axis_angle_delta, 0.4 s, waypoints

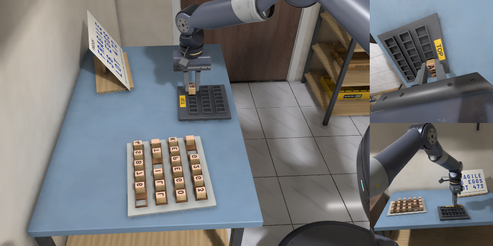R 649 -212 57, -1 0 -100, 95 32 -1, 21. Camera 406 643 698, 22 -71 -67, -96 -29 -1

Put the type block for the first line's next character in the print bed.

position: 0.0 0.0 -1.4; rotation: -0.36 -0.93 0.05 0.1; gripper: 1.1
